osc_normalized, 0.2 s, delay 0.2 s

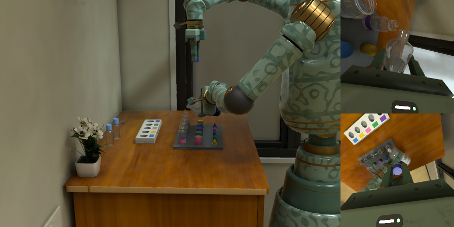R 501 -163 295, -1 0 -100, -10 -99 0, 24. L 478 -156 89, 46 -75 -48, 11 -49 86, 59. Base. Camera 143 1578 520, 25 -93 -25, -97 -26 -2

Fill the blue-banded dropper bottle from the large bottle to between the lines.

[0.000, 0.000, 0.000, 0.000, 0.000, 0.000, 0.74, 0.000, 0.000, 0.000, 0.000, 0.000, 0.000, 0.03, 0.000, 0.000, 0.000]
